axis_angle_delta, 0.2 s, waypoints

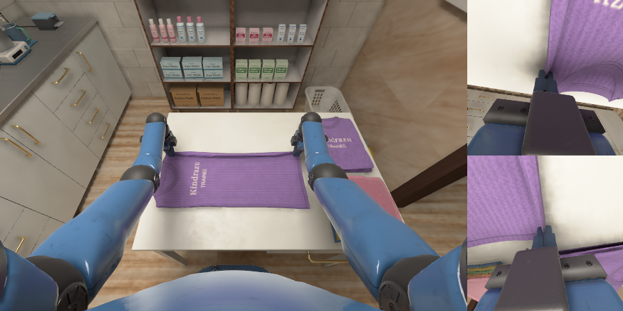R 667 -311 835, 2 0 -100, 100 0 2, 5. L 667 305 835, 2 0 -100, -100 0 -2, 4. Base. Head 0 55. Camera 103 0 1621, 57 0 -82, 0 -100 0

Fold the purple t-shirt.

right position: 0.3 0.1 -0.3; gripper: 0.6
left position: 0.2 0.0 -0.3; gripper: 0.3
base: 0.0 0.0 0.0
head: -0.6 -0.1
